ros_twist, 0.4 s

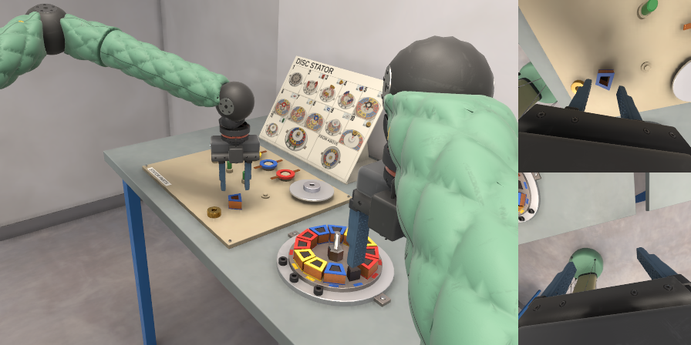R 586 -430 1124, 0 0 -100, 0 -100 0, 110. L 767 182 923, 0 0 -100, 88 -48 0, 46. Camera 245 -657 1437, 52 73 -44, 82 -57 2

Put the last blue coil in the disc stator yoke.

right_twist: {linear: {x: 0.000, y: 0.000, z: 0.000}, angular: {x: 0.00, y: 0.00, z: 0.00}}
right_gripper: {position: 0.110}
left_twist: {linear: {x: 0.000, y: -0.001, z: -0.028}, angular: {x: 0.00, y: 0.00, z: 0.00}}
left_gripper: {position: 0.047}
